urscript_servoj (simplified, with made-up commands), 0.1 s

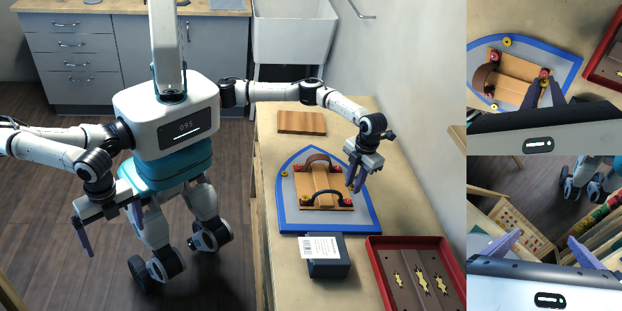R joints -9 123 27 109 -54 93 -150, 360 -360 1005, 0 0 -100, 0 100 0, 128. L joints 102 43 -91 59 -86 101 97, 573 375 916, 0 0 -100, 99 -16 0, 26. Torso joints 239. Base. Camera 1010 -504 1829, -58 47 -66, 62 79 2
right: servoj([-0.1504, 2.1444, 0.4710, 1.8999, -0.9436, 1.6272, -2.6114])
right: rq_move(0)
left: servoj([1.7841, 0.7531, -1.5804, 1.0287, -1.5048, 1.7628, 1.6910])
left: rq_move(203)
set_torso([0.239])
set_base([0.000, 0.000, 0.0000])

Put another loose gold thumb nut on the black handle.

left: servoj([1.7752, 0.7570, -1.5812, 1.0356, -1.5065, 1.7533, 1.6933])
left: rq_move(254)
set_base([0.000, 0.000, -0.0004])
